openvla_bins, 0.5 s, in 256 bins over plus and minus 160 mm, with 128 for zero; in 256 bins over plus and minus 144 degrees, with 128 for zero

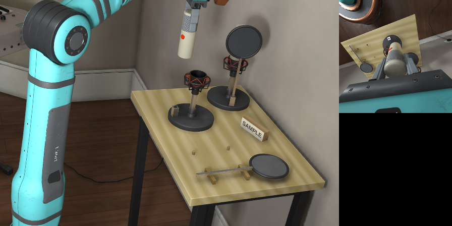R 61 -266 1686, -13 85 51, -24 -53 82, 45. Camera 944, 12 -85 -51

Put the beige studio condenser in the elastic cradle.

154 148 126 126 140 135 81
